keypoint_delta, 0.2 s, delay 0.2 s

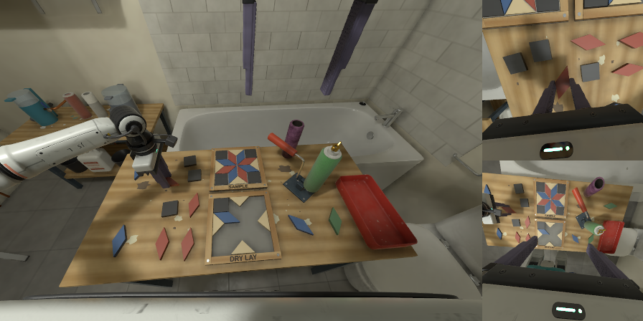R 84 134 285, 0 100 0, 100 0 0, 128. L -274 496 325, 0 100 1, 14 1 -99, 36. Base. Head 0 50. Camera 563, 0 77 64, 100 0 0

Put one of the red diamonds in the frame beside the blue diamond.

R500500500 L576481448513499506490499490 E500499
